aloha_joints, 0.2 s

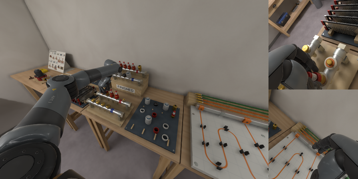R joints 74 138 -42 134 121 -68 27, 401 -364 403, -1 0 -100, 100 0 -1, 96, tips 17 -13 122, 29 106 123, 6 107 125, -18 107 121. L joints 74 63 -75 61 88 -108 162, 608 478 131, 17 -10 -98, 86 -48 20, 20, tips 17 -27 124, 25 -64 125, 6 -62 125, -13 -40 66. Torso joints 666. Base. Head 22 36. Camera 131 33 577, 75 30 -58, 37 -93 0
[1.292, 1.105, -1.309, 1.058, 1.536, -1.890, 2.826, 0.20, 0.017, -0.027, 0.124, 0.025, -0.064, 0.125, 0.006, -0.062, 0.125, -0.013, -0.040, 0.066, 1.298, 2.413, -0.734, 2.334, 2.115, -1.189, 0.467, 1.00, 0.017, -0.013, 0.122, 0.029, 0.106, 0.123, 0.006, 0.107, 0.125, -0.018, 0.107, 0.121, 0.666, 0.000, 0.000, 0.000, 0.384, 0.621]

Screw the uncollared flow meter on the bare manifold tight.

[1.286, 1.132, -1.315, 1.117, 1.502, -1.864, 2.734, 0.03, 0.018, -0.039, 0.121, 0.024, -0.056, 0.124, 0.006, -0.058, 0.123, -0.013, -0.040, 0.064, 1.298, 2.413, -0.734, 2.333, 2.114, -1.188, 0.468, 1.00, 0.017, -0.013, 0.122, 0.029, 0.106, 0.124, 0.006, 0.107, 0.125, -0.018, 0.107, 0.121, 0.666, 0.000, 0.000, 0.000, 0.384, 0.621]
